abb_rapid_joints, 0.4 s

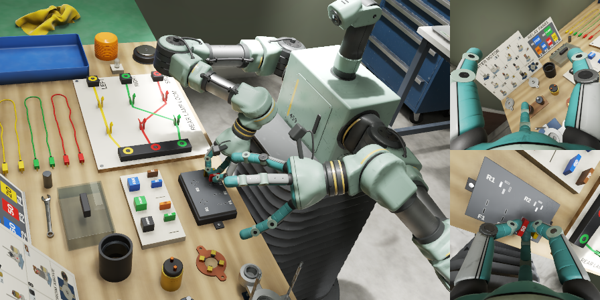R joints 96 7 -88 130 -144 126 -7, 361 6 68, 34 -5 -94, -10 -99 2, 2, tips 0 -13 145, 4 5 145, -5 5 144. L joints 98 78 -58 119 -109 67 -84, 511 320 368, 84 -42 -35, -43 -90 6, 142, tips 0 82 147, 71 -41 147, -71 -41 147. Torso joints 285. Base. Camera 886 800 971, -43 -63 -65, -88 44 16
T_ROB_R: MoveAbsJ [96.0,7.4,-88.5,130.4,-143.6,125.8,-7.0], vmax, fine, tool0;
T_ROB_R: g_MoveTo 1.8;
T_ROB_R: Set_thumb [0.0,-13.2,145.1];
T_ROB_R: Set_index [4.4,4.8,144.6];
T_ROB_R: Set_middle [-5.0,4.8,144.2];
T_ROB_L: MoveAbsJ [98.5,77.8,-58.3,118.7,-109.1,67.4,-83.6], vmax, fine, tool0;
T_ROB_L: g_MoveTo 142.1;
T_ROB_L: Set_thumb [0.0,82.0,146.6];
T_ROB_L: Set_index [71.1,-41.0,146.5];
T_ROB_L: Set_middle [-71.1,-41.1,146.5];
Set_torso [284.9];
Set_base [0.0,0.0,0.0];

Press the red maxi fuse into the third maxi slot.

T_ROB_R: MoveAbsJ [94.9,7.1,-90.4,130.3,-145.1,125.3,-6.1], vmax, fine, tool0;
T_ROB_R: g_MoveTo 46.9;
T_ROB_R: Set_thumb [0.0,21.9,117.3];
T_ROB_R: Set_index [-32.3,-18.6,100.7];
T_ROB_R: Set_middle [31.3,-18.1,101.0];
Set_base [0.0,0.1,0.0];
